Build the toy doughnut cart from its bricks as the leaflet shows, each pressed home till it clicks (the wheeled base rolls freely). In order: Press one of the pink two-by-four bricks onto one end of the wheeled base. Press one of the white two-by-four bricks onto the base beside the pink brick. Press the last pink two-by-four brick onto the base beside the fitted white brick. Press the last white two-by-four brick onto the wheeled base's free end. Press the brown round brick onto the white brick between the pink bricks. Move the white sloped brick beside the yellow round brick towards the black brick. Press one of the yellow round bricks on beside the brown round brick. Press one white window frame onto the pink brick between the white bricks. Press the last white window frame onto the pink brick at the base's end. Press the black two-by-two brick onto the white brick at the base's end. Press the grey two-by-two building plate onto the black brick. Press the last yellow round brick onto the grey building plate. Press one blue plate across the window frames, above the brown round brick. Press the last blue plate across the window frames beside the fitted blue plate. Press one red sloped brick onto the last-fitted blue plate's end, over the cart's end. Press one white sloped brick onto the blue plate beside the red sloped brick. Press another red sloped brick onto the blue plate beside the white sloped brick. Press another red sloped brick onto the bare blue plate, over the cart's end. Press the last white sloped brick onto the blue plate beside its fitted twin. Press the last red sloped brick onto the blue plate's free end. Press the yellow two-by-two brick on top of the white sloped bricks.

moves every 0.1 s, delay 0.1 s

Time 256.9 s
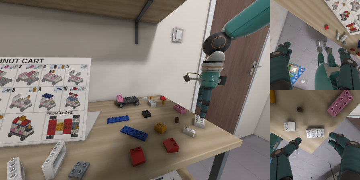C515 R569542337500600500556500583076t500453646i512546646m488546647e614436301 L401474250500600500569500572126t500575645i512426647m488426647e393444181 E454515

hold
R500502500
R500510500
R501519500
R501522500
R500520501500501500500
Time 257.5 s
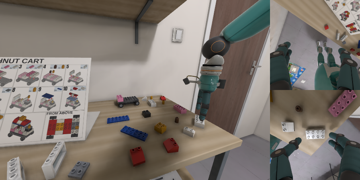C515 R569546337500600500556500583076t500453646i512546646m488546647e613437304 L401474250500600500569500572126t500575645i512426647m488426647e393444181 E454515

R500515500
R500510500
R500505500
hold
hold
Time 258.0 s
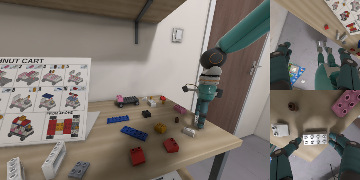C515 R569553337500600500557500582076t500453646i512546646m488546647e611440309 L401474250500600500569500572126t500575645i512426647m488426647e393444181 E454515

Rt500504500i500495500m500496500
Rt500505500m500495500
Ri500495500m500495500
Rt500504500i500495500m500495500
Rt500504500i500495500m500495500
Rt500505500i500495500m500495500
Rt500505500i500495500m500495500
Rt500504499i500497500m500497500
Rt500513498i500491499m500491499
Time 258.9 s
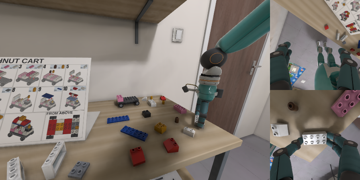C515 R569553337500600500557500582061t500460646i512538647m488538647e611440309 L401474250500600500569500572126t500575645i512426647m488426647e393444181 E454515

Rt500522495i500484497m500484497
Rt500524494i500481496m500482496
Rt500524494i500480496m500480496
Rt500524494
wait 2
R499488500
R496476503500499500500
R481474512500496500500
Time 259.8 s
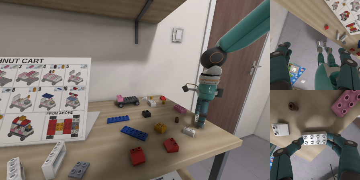C515 R569551337500600500557500582058t500462645i512537646m488537646e611439308 L401474250500600500569500572126t500575645i512426647m488426647e393444181 E454515

R464480522500492500500
R453489529499488500500
R448495532499486500500
R447497532500483500500
R448496532501481500500
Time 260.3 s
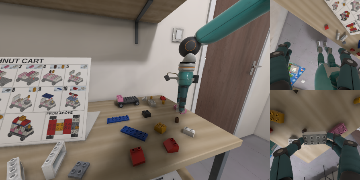C515 R550542349500600499542501591058t500462645i512537646m488537646e605444318 L401474250500600500569500572126t500575645i512426647m488426647e393444181 E454515

R448497532501480500500
R447497532500479500500e459520531
R447497532500479500500e455517528
R449497532501480500500e454515523
R449498531500481500500
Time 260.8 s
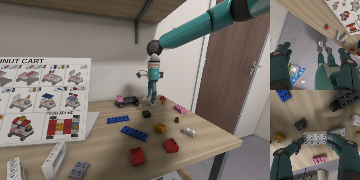C515 R521540366500600499505501600058t500462645i512537646m488537646e584456336 L401474250500600500569500572126t500575645i512426647m488426647e393444181 E454515

R448496532500482501500
R450498531501484500500
R453499529501487500500
R464504522501491500500
R477508515501494500500
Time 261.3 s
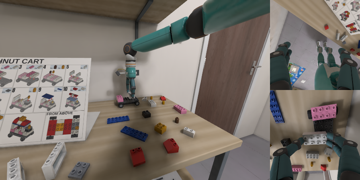C515 R494539383501600499474501596058t500462645i512537646m488537646e555466344 L401475250500600500569500572126t500575645i512426647m488426647e393445181 E454515

R490506508
hold
R501501500501500501500
R501501500
hold
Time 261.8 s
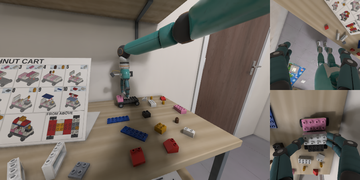C515 R487541386500600500468500595058t500462645i512537646m488537646e547470344 L401475250500600500569500572126t500575645i512426647m488426647e393445181 E454515

hold
hold
R499503499500500501500
R498506499
R498506499501500501500
R498504499
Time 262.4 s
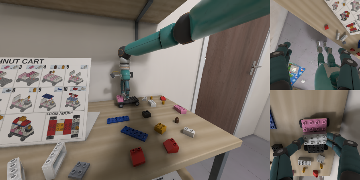C515 R487543386499600500468500595058t500462645i512537646m488537646e547470344 L401475250500600500569500572126t500575645i512426647m488426647e393445181 E454515

R499503500
hold
R500501500
hold
hold
R500499500
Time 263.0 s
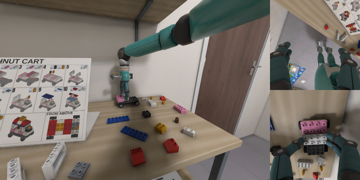C515 R486544386499600501468499595058t500462645i512537646m488537646e547471344 L401475250500600500569500572126t500575645i512426647m488426647e393445181 E454515

R500497500
hold
R500499499499500500500
R500502499
R500503500
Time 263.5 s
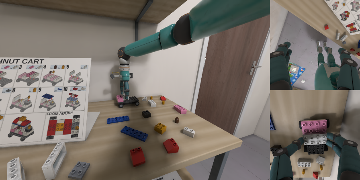C515 R486543386499600500468499595058t500462645i512537646m488537646e547471344 L401475250500600500569500572126t500575645i512426647m488426647e393445181 E454515

R500503500
hold
hold
hold
Rt500515497i500488498m500488498
Rt500502500i500498500m500498500
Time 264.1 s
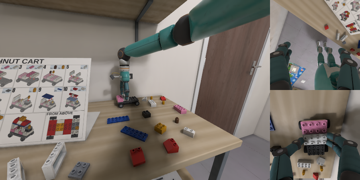C515 R486544386499600500468499595060t500461645i512538646m488538646e547471344 L401475250500600500569500572126t500575645i512426647m488426647e393445181 E454515

Rt500499500i500501500m500501500
Rt500498500i500502500m500502500
Rt500497500i500503500m500503500
Rt500494500i500505500m500505500
Ri500505500m500505500
Ri500503500m500503500
Rt500499500
hold
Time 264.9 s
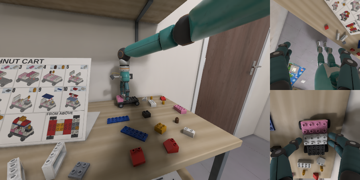C515 R486544386499600500468500595072t500455645i512544646m488544646e547471344 L401475250500600500569500572126t500575645i512426647m488426647e393445181 E454515

R500496501
R500487501e502489499
R500482500t500507500i500493500m500493500e502488500
Rt500512500i500488500m500488500
R499498500t500512500i500488500m500488500
Rt500512500i500488500m500488500
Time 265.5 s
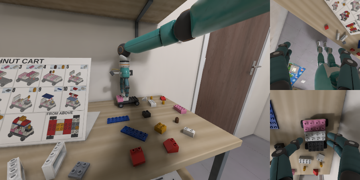C515 R486539386499600500468500595061t500460645i512539646m488539647e547468345 L401475250500600500569500572126t500575645i512426647m488426647e393445181 E454515

Rt500511500i500488500m500488500
R499500499501500499500t500505499i500496499m500496499
Rt500501500i500499500m500499500
Rt500503500i500498500m500498500
R500500500500499500500t500512497i500491498m500491498
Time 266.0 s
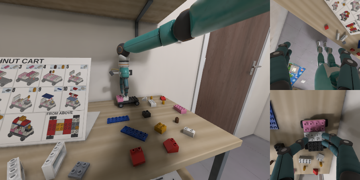C515 R486539386500600501468499595036t500473645i512526646m488527646e547468344 L401475250500600500569500572126t500575645i512426647m488426647e393444181 E454515

Rt500503500i500497500m500496500
R499500499t500506498i500495499m500495499
R499500499500500499500t500496501i500502501m500502501
Rt500497501
Ri500502501
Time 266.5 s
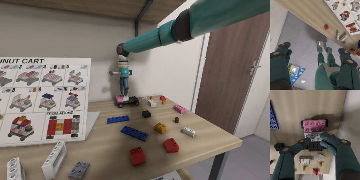C515 R486539386500600501468499595024t500480644i512521645m488521646e546468344 L401475250500600500569500572126t500575645i512426647m488426647e393444181 E454515

Rt500498501
R499500500
R499501500
R499504500
R500508500
R501509500
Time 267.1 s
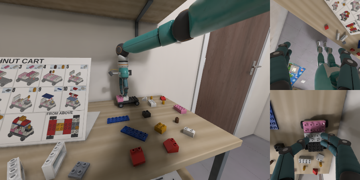C515 R485539386500600501468499595030t500476645i512523646m488523646e546468344 L401475250500600500569500572126t500575645i512426647m488426647e393444181 E454515

R501511500
R501514500500500499500
R502516500
Rt500499501i500501501m500502501
Rt500503500i500498500m500499500
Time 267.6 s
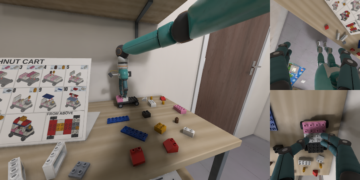C515 R485541386500600501468499595030t500476645i512523646m488523646e545469345 L401475250500600500569499572126t500575645i512426647m488426647e393445182 E454515

Rt500506499i500496499m500496499
Rt500507498i500494499m500495499
R502514501
hold
Rt500496503i500504501m500504501
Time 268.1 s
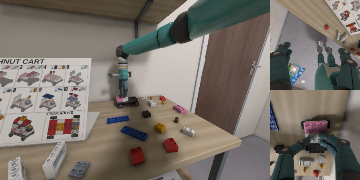C515 R485541385500600500467500595022t500480643i512519645m488519645e545469345 L401475250500600500569499572126t500575645i512426647m488426647e393445182 E454515

R501514503t500495504i500505502
R501515503t500495504i500505501
Rt500495504i500503501m500502501
Rt500494504i500503501m500502501
R499502502500500500500i500503501m500502501
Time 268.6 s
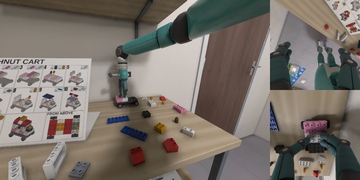C515 R484541385500600500467500595026t500478644i512521646m488521646e545470345 L401475250500600500569499572126t500575645i512426647m488426647e393445182 E454515

Rt500493504i500504501m500503501
hold
hold
Ri500501500m500500501
R501506499t500497501i500499500m500499500
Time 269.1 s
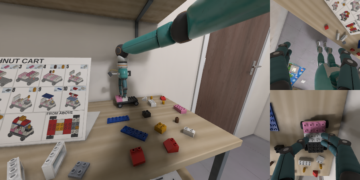C515 R484540386500600499468501595032t500475647i512524647m488524647e545469344 L401474250500600500569500572126t500575645i512426647m488426647e393444181 E454515

R503514499501500499500t500497500
R505522499502500498500
R505524499t500497500
R505524499501500498500i500499500 L499502503
Ri500498500
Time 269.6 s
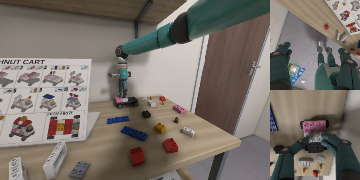C515 R484541386499600501468498595032t500476645i512525647m488524647e545470345 L401475250500600501569499572126t500575645i512426647m488426647e393445182 E454515

hold
Ri500497500m500499500
hold
R505521500m500498500
R505503500
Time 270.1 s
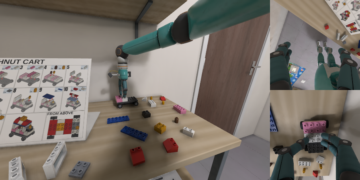C515 R484541386499600502468498595032t500475645i512524646m488524646e545470345 L401475250500600500569499572126t500575645i512426647m488426647e393445182 E454515

R507482499t500492503i500502501m500504501
R520473495501500499500t500483501i500513500m500515500
R538476489501501500500t500480499i500522500m500522500e543477497
R553494485500502500500i500519500m500519500
R556504485499503500500t500492499i500512500
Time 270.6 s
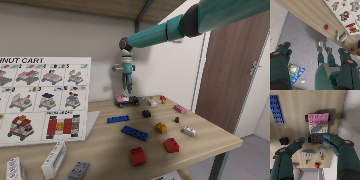C515 R494532383501600502468498595057t500461647i512534647m488535647e556463344 L401474250500600500569499572126t500575645i512426647m488426647e393444181 E454515

R557509486499503500500
R557508485499503500500
R557507484499504500500
R558508484499504500500
R557508485499503500500
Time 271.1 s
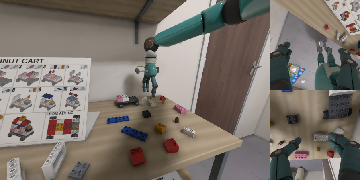C515 R525535374501600502474498597076t500453646i512545647m488546647e585456336 L401474250500600500569499572126t500575645i512426647m488426647e393444181 E454515

R557508485499503500500
R555508485499503500500
R551508486499503500500
R539511490
R526513494
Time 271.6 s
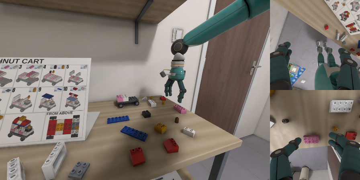C515 R555539367500600501480499598076t500453646i512546647m488546647e603446321 L401474250500600500569499572126t500575645i512426647m488426647e393444181 E454515

R512509497
R504504499
R500501500
hold
R500501500
R500508500500501500500
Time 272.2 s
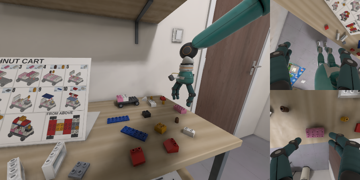C515 R562543365500600501480499598076t500453646i512546647m488546647e605445319 L401475250500600500569500572126t500575645i512426647m488426647e393445181 E454515

R500517500
R500521500499501499500
R500519499
R500514499
R500510500
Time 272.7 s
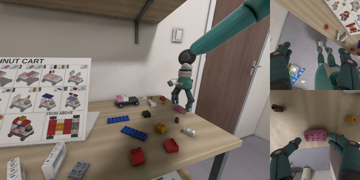C515 R562551365501600500481500598076t500453646i512546647m488546647e603447322 L401475250500600500569500572126t500575645i512426647m488426647e393445181 E454515

R500506500
hold
hold
Rt500503500i500497500m500497500
Rt500505500i500495500m500495500
hold
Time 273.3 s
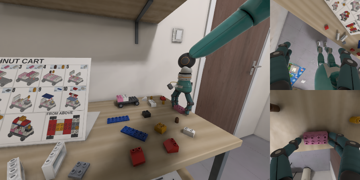C515 R562553365501600500481500598073t500454646i512544647m488545647e602449323 L401475250500600500569500572126t500575645i512426647m488426647e393445181 E454515

Rt500504500i500495500m500495500
Rt500504500i500495500m500495500
Rt500505500i500495500m500495500
Rt500505500i500495500m500495500
Rt500501500i500499500m500499500
Rt500508499i500494499m500494499
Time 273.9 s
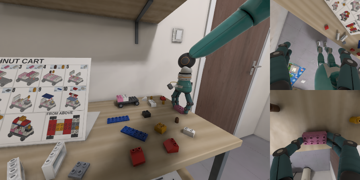C515 R562553365501600500481500598060t500461646i512537647m488538647e602449323 L401475250500600500569500572126t500575645i512426647m488426647e393445181 E454515

Rt500518497i500487498m500487498
Rt500525494i500482496m500482496
hold
Rt500525494i500480496m500480496
Rt500524494
hold
R500499500
R500490500
R498480501
R485476506
R469478511500499500500
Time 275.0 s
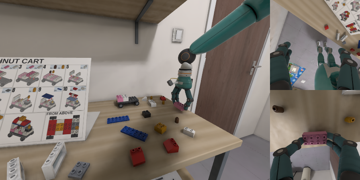C515 R561548365501600500481500598058t500462645i512537646m488537646e603447322 L401475250500600500569500572126t500575645i512426647m488426647e393445181 E454515

R457485515500498500500
R451493518500497499500
R448497519499497499500e467518527
R448498519500497500500
R448496519500497500500
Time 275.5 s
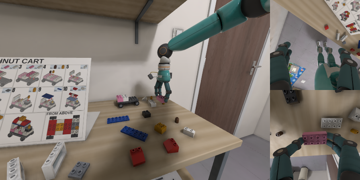C515 R536542374501600499477501597058t500462645i512537646m488537646e592454332 L401475250500600500569500572126t500575645i512426647m488426647e393445181 E454515

R449498518500497500500
R448498518500496500500
R448497518500496500500
R451498517
R454499517500498500500e451510508
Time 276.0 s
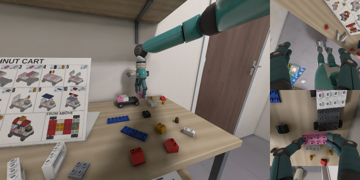C515 R508540384502600499471502596058t500462645i512537646m488537646e568463342 L401475250500600500569500572126t500575645i512426647m488426647e393445181 E454515

R466504512
R478508508501499500500
R490506505
hold
R500501500
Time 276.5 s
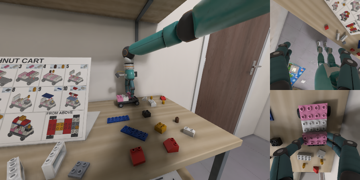C515 R494542389502600499469502595058t500462645i512537646m488537646e550468345 L401474250500600500569500572126t500575645i512426647m488426647e393444181 E454515

hold
hold
hold
R502501500500500501500
R503502501501499502500
R502503500
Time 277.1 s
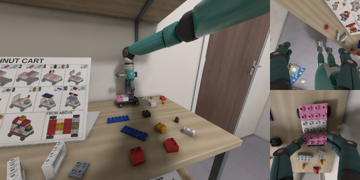C515 R494542389502600499469501595058t500462645i512537646m488537646e551468345 L401474250500600500569500572126t500575645i512426647m488426647e393444181 E454515

R499503499
R497503500
R498503500 L500500500
R499503500
R500503499
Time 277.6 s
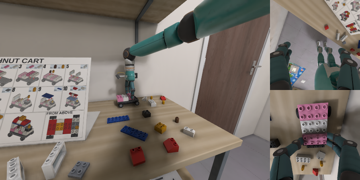C515 R494544389500600500468500595058t500462645i512537646m488537646e551469345 L401474250500600500569500572126t500575645i512426647m488426647e393444181 E454515

R500502500
hold
R500502500
hold
hold
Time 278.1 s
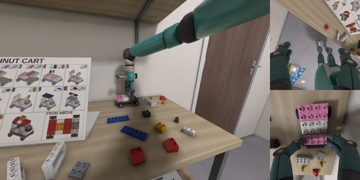C515 R494544389500600500468500595058t500462645i512537646m488537646e551469345 L401475250500600500569500572126t500575645i512426647m488426647e393445181 E454515

hold
R500500500t500518496i500485498m500485498
Rt500506499i500495499m500495499
Rt500499500i500501500m500501500
Rt500498500i500502500m500502500
Rt500497500i500503500m500503500
Rt500496500i500504500m500504500
Rt500495500i500505500m500505500
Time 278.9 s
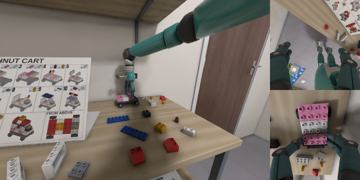C515 R494544389500600500468500595064t500459645i512540646m488540646e551469345 L401474250500600500569500572126t500575645i512426647m488426647e393444181 E454515

hold
Rt500498500i500502500m500502500
hold
R500498500
R500489500
R500481500t500504500i500496500m500496500
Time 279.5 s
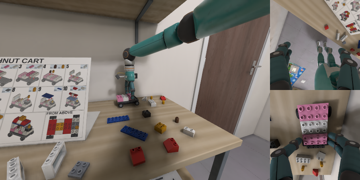C515 R494544389500600500468500595072t500455645i512544647m488544647e551469345 L401474250500600500569500572126t500575645i512426647m488426647e393444181 E454515

R500486500t500512500i500488500m500488500
Rt500512500i500488500m500488500
R499500500t500512500i500488500m500488500
Rt500512500i500488500m500488500
Rt500503500i500497500m500497500
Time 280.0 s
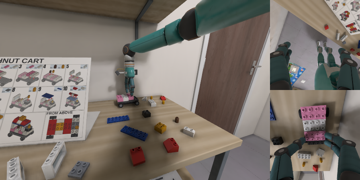C515 R494539389500600500468500595049t500467645i512532647m488532647e552467345 L401474250500600500569500572126t500575645i512426647m488426647e393444181 E454515

R500500499501500499500t500511497i500492498m500492498
Rt500501500i500499500m500499500
Rt500509498i500493499m500493499
R499500500t500499501i500499501m500499501
Rt500504499i500497499m500497499
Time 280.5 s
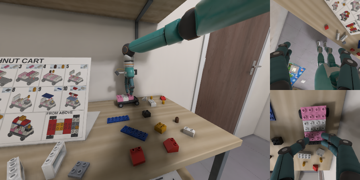C515 R494539388501600501468500595031t500477645i512524646m488524646e552466345 L401474250500600500569500572126t500575645i512426647m488426647e393444181 E454515

R499500499500499500500t500497502i500501501m500501501
Rt500498501
Rm500501501
hold
R499500500501500500500
R499501500
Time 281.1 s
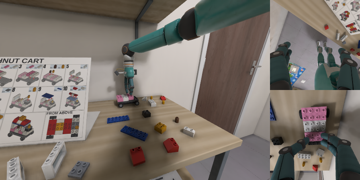C515 R493539388501600501468500595030t500476645i512523647m488523647e552466345 L401474250500600500569500572126t500575645i512426647m488426647e393444181 E454515

R500503500
R500506500
R500507500
R500510500
R501513500
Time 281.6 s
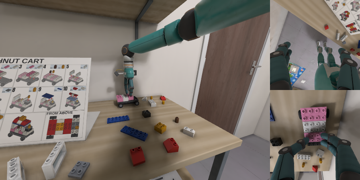C515 R493540388501600502468498595030t500476645i512523647m488523647e551467345 L401474250500600500569500572126t500575645i512426647m488426647e393445182 E454515

R502515500
R502517500
R502518500t500501500
R503521500t500504500i500498500m500497500
R503523499t500509498i500496500m500496500
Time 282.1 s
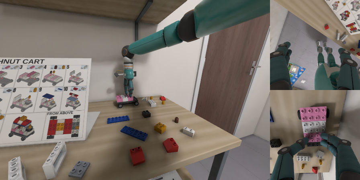C515 R492541389500600503468497595031t500473646i512522645m488522645e551468345 L401475250500600500569499572126t500575645i512426647m488426647e393445182 E454515

R504523498t500512497i500495500m500494500
Rt500513496i500494499m500494499
R505523499t500513496m500493499
Rt500511497i500495500
Rt500509499i500497500
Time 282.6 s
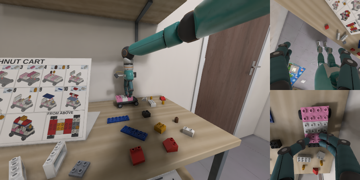C515 R492542388500600502468498595024t500477643i512518644m488518644e551469346 L401475250501600500569499572126t500575645i512426647m488426647e392445182 E454515

Rt500508499m500497500
hold
R503513503i500498500m500498500
R503497503i500499501
R506482502t500507500
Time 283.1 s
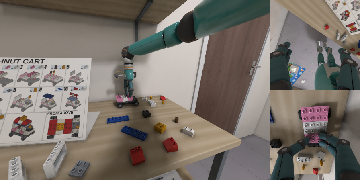C515 R492542388500600501468499595024t500477644i512518644m488518644e551469345 L401475250500600500569499572126t500575645i512426647m488426647e393445182 E454515

R513475500501501500500t500505499m500499500e515482498
R525480497500502500500t500502499i500499500m500499500
R536494495500504500500t500491501i500510501m500509501
R544507495499506500500t500477502i500523502m500522502
R545510496499507501500t500473502i500527501m500526501
